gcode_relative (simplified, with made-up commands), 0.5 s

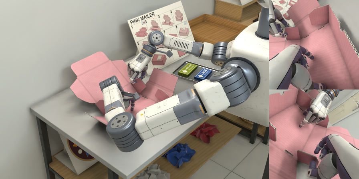R 606 -68 67, 16 3 -99, 7 100 4, 10, tips 17 29 107, 17 65 108, 6 43 74, -10 40 66, -21 39 60. L 537 104 16, 1 0 -100, -15 99 0, 49, tips 15 -3 124, 15 -90 125, 7 -44 74, -10 -40 66, -21 -39 59. Base. Camera -240 1121 967, 49 -68 -54, -81 -59 0

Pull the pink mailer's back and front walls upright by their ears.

T1 G91 G1 X0.0 Y0.0 Z0.0 A0.0 B0.0 C0.0 S1.2
T1 M100 (thumb) 0.0 4.1 0.1
T1 M100 (index) 0.8 -8.4 0.4
T2 G91 G1 X0.0 Y0.0 Z0.0 A0.0 B0.0 C0.0 S34.3
